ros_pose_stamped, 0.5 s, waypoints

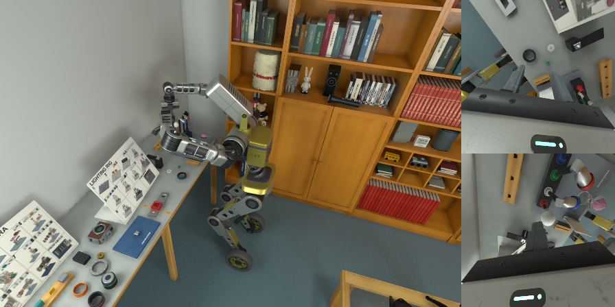R 569 -121 272, 0 0 -100, -83 -55 0, 0. L 440 130 243, 0 0 -100, 76 -65 0, 53. Base. Camera -303 1242 1227, 25 -74 -62, -94 -34 3
right_pose: {position: {x: 0.5687, y: -0.1210, z: 0.2720}, orientation: {x: 0.882, y: -0.472, z: -0.002, w: 0.001}}
right_gripper: {position: 0.0000}
left_pose: {position: {x: 0.4403, y: 0.1304, z: 0.2427}, orientation: {x: 0.908, y: 0.419, z: 0.000, w: 0.001}}
left_gripper: {position: 0.0527}
base: {forward: 0.0000, left: 0.0000, turn_left: 0.000}

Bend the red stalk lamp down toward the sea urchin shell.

right_pose: {position: {x: 0.5676, y: -0.1171, z: 0.2143}, orientation: {x: 0.842, y: -0.540, z: -0.001, w: 0.000}}
right_gripper: {position: 0.0005}
left_pose: {position: {x: 0.4402, y: 0.1302, z: 0.2428}, orientation: {x: 0.908, y: 0.419, z: 0.000, w: 0.001}}
base: {forward: -0.0001, left: 0.0000, turn_left: 0.000}
